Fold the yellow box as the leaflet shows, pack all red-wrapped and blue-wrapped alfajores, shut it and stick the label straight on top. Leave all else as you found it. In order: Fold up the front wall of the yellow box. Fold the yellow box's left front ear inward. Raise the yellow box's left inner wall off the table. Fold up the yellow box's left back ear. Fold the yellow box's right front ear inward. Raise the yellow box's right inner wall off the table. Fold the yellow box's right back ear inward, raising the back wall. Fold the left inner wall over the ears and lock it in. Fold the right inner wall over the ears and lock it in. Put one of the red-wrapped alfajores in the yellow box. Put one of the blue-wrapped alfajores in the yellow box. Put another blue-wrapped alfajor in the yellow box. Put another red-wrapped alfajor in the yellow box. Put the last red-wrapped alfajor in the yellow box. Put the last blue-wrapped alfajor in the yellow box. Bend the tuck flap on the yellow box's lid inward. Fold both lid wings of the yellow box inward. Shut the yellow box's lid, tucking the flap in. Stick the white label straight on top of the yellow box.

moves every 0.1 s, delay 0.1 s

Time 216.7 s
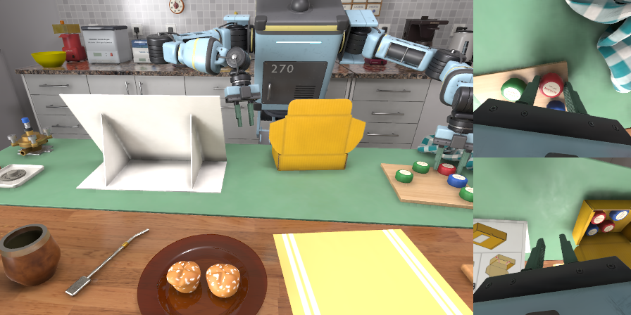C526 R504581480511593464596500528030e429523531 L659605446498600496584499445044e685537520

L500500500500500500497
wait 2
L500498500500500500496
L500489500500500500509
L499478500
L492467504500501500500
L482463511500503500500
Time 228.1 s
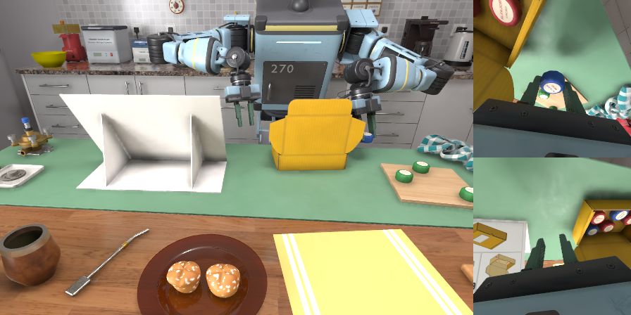C526 R504581480511593464596500528030e429523531 L601589470518593467589499545044e666546506

L444501487e450490474
L453502489e456498483
L466502492500501501500e468500490
L480501495
L492500498
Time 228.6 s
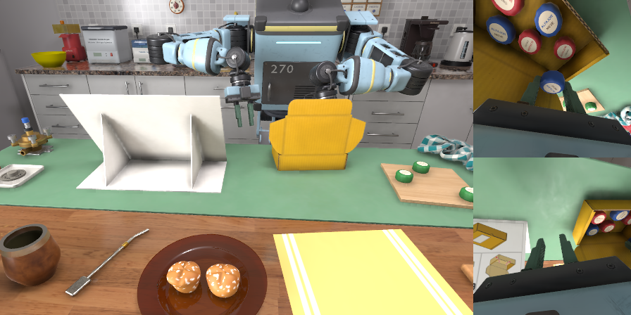C526 R504581480511593464596500528030e429524531 L574590465518593467589499545044e640542494

hold
hold
hold
R500500499 L500500499 B499500500
R499500496 L500500496 B497501500
R498500494 L499500493 B494501500
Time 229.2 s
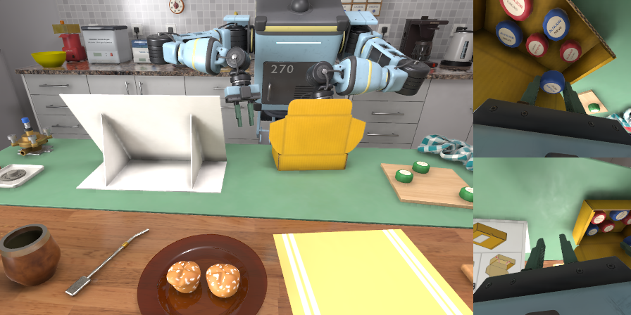C526 R504581480511593464596500528030e429524531 L572590465518593467589499545044e639542494

R498500492 L498499491 B491502500
R498500489 L497499490 B488502500
R498500488 L497500488 B487502500
R497499488 L497500487 B487503500
R497500488 L497499488 B488503500
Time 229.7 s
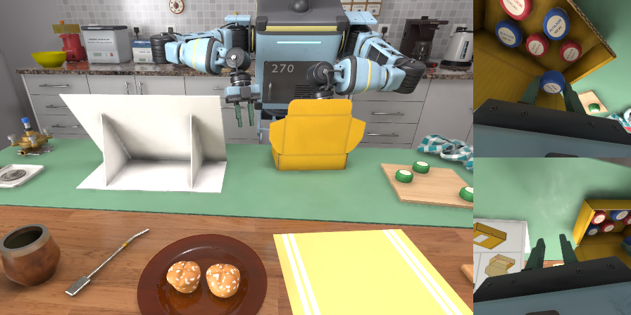C526 R504581480511593464596500528030e431524535 L572590465518593467589499545044e638542498

R498500489 L497500490 B489502500
R498500492 L498500492 B492501500
R498500495 L498500495 B495501500
hold
hold
